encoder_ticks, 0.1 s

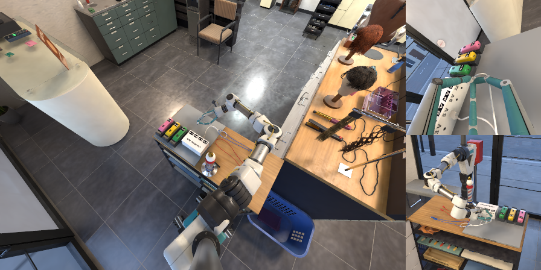R joints 31 80 -36 76 146 -67 77, 556 -470 95, 44 77 -46, 2 -52 -85, 4, tips 0 -12 199, 4 4 197, -7 3 198. Torso joints 368. Base. Head -42 60. Camera 49 -58 1026, 37 -33 -87, -67 -74 0
2403,2956,1644,2912,3707,1284,2922,4,0,-12,199,4,4,197,-7,3,198,368,0,0,2048,1570,2731

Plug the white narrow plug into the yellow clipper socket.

2427,2830,1680,2765,3761,1221,2924,1,1,4,194,-7,-4,192,8,-5,192,368,0,0,2048,1570,2731
